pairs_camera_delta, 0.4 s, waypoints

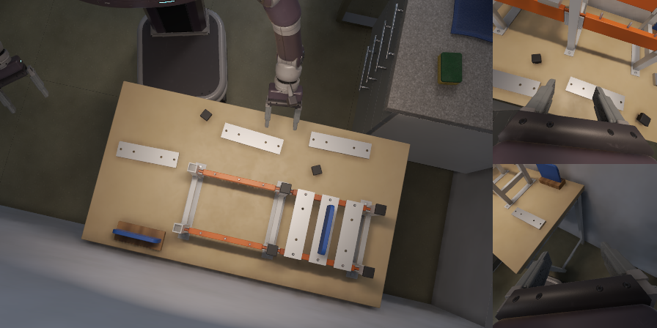R -635 -187 1392, 33 72 62, -89 45 -6, 94. L 104 -121 1422, -6 77 64, -100 -10 2, 72. Base. Camera 1522, 0 -13 -99

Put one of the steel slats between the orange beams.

R: position x=+0 y=+0 z=+0 | L: position x=+125 y=+38 z=+20 rotation rx=-1.2 ry=-2.9 rz=-26.1 | base forward=+0 left=+0 turn_left=+0.0
